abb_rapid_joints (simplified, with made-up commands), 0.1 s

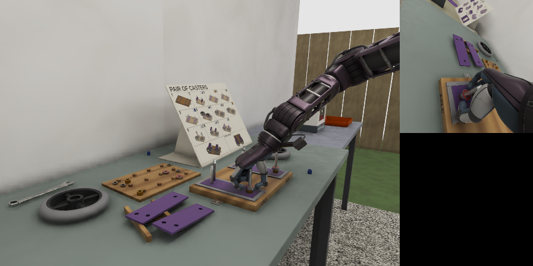R joints 75 51 -112 112 39 -32 44, 443 -103 29, -1 1 -100, 72 70 0, 18, tips 14 18 91, 14 60 91, 6 37 61, -8 33 53, -18 32 48. Torso joints 708. Base. Camera 181 494 307, 55 -81 -21, -82 -57 1
MoveAbsJ [74.8,50.8,-111.6,112.0,39.4,-31.8,43.8], v10, fine, tool0;
g_MoveTo 17.7;
Set_thumb [13.8,18.1,90.7];
Set_index [14.0,59.9,91.4];
Set_middle [5.6,36.7,61.0];
Set_ring [-8.1,33.1,52.7];
Set_little [-17.6,32.1,47.6];
Set_torso [707.9];
Set_base [0.0,0.0,0.0];

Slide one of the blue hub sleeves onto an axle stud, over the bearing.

MoveAbsJ [75.2,50.9,-111.6,112.4,39.8,-32.0,43.7], v20, fine, tool0;
Set_thumb [13.5,17.3,91.0];
Set_index [13.7,60.3,91.4];
Set_middle [5.6,36.8,61.3];
Set_ring [-8.2,33.2,54.3];
Set_little [-17.6,32.2,48.5];
Set_base [0.2,0.0,0.0];
